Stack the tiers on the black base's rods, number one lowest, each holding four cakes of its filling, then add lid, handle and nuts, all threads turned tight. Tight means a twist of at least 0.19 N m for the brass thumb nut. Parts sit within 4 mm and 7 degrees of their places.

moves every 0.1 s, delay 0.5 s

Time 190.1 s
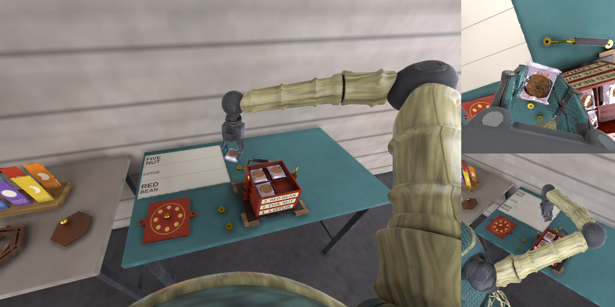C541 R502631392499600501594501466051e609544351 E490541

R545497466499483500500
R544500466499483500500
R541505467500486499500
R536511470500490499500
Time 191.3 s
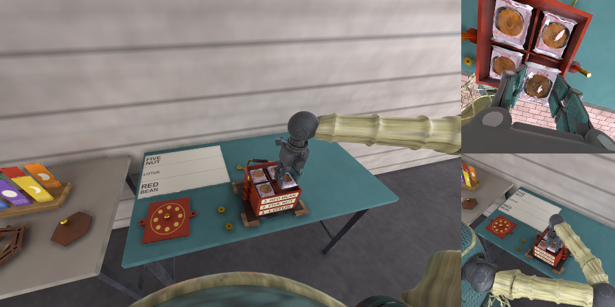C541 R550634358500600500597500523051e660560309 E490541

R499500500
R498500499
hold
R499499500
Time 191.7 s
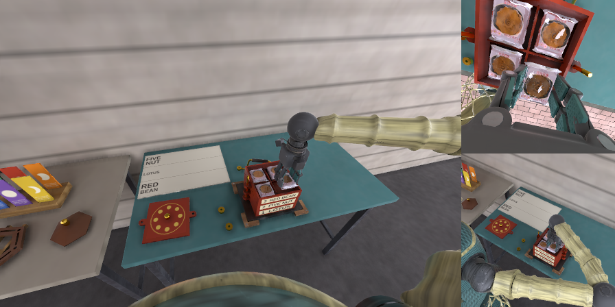C541 R550634358500600500597500523051e660560310 E490541

hold
hold
hold
hold
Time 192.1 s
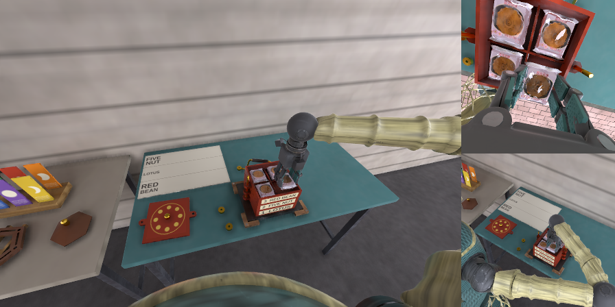C541 R550634358500600500597500523051e659560310 E490541

R499504500
R500510500
R500517500
R500521500
R500518500
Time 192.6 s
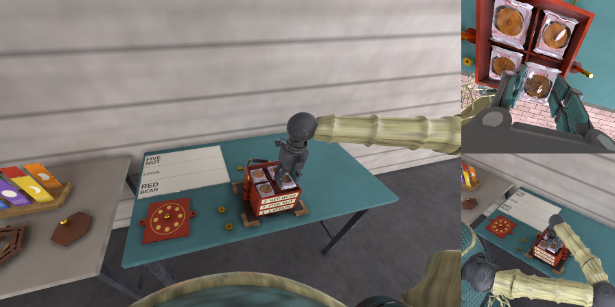C541 R550634358500600500597500523051e659560310 E490541

R499512499500499500509e500507502
R499506499
hold
hold
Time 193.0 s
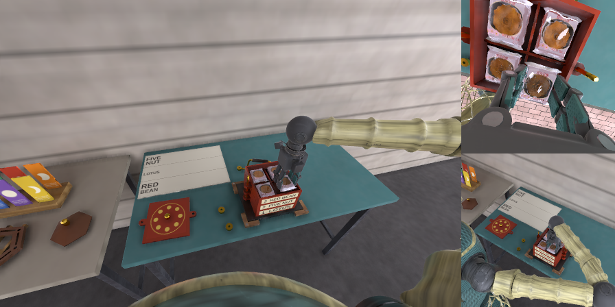C541 R550638358500600500597500523051e659561311 E490541

R499500500501501499500
R499497500502501493500
R498494499503500486505
R497491500504500482500
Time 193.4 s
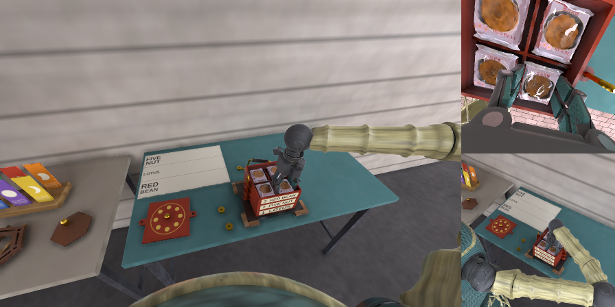C541 R550644358500600500597500523060e659563312 E490541

R498490500504500482500
R503494500502500489500
R507499501
R506500501
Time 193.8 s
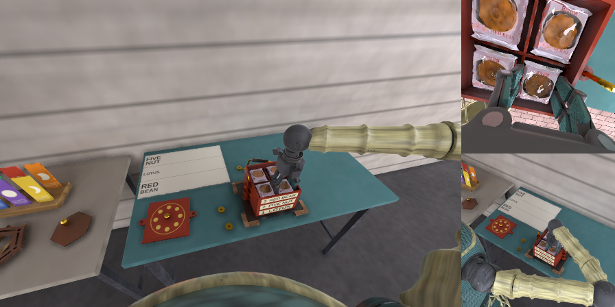C541 R550644358504600501597496523060e657562314 E490541

hold
hold
hold
R500500500
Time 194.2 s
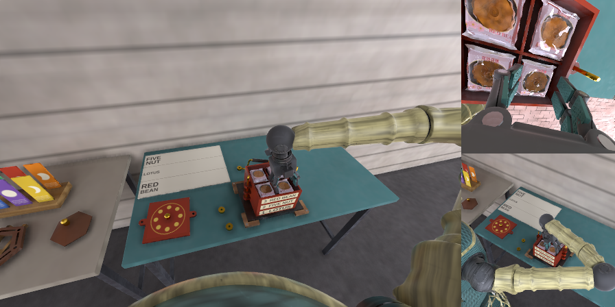C541 R550641358527596506594473522065e648553324 E490541

hold
hold
hold
hold
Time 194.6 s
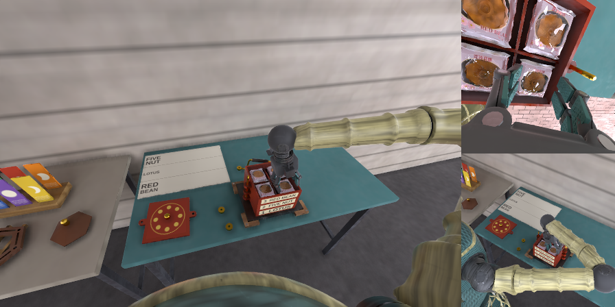C541 R552641359527596506594473522065e648554323 E490541

hold
hold
hold
hold
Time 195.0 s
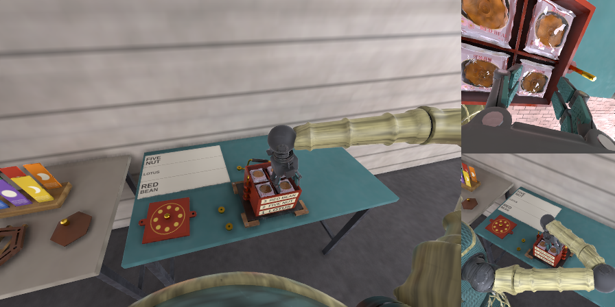C541 R552641359527596506594473522065e648554323 E490541

hold
R500493500
R497485499
R486480495500500504500
R472480490498500509500e499496501
R460487486497500513500e493498507
R451496485496500514500e487499515
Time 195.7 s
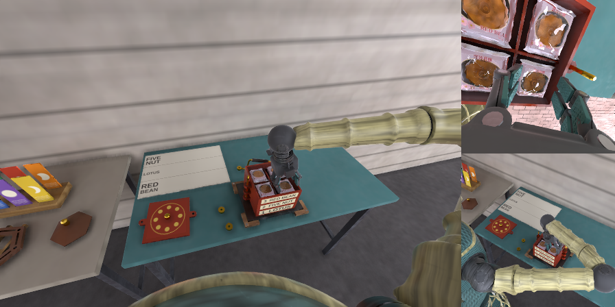C541 R552641359527596506594473522065e648554323 E490541

R447502485497500513500
R447504485497499511493
R447505485498496507500
R447506487499494503492e455492536
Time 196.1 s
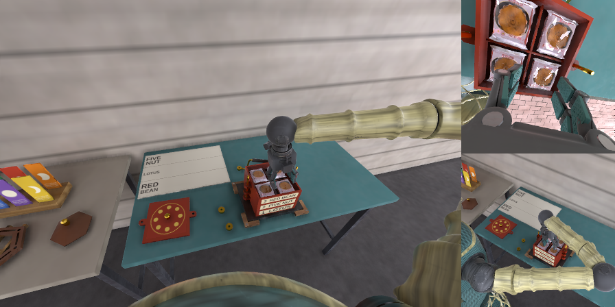C541 R543632356518598504596482522065e648551323 E490541

R447507489500493501500e449493537
R447508489500492500495e446494536
R447508490500492500500e444497534
R446509492500492501495e443499530
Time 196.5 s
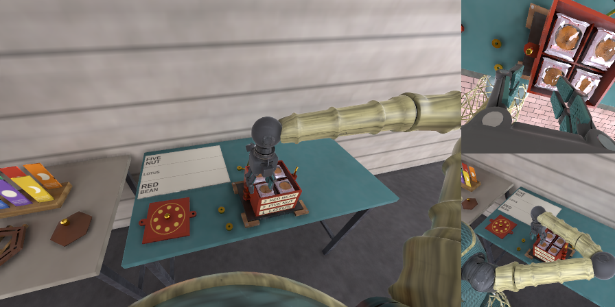C541 R521633349501600500597499524058e639550331 E490541

R446510493500492501500
R447511493500493501500
R447511495500493501500
R447511496500492501500
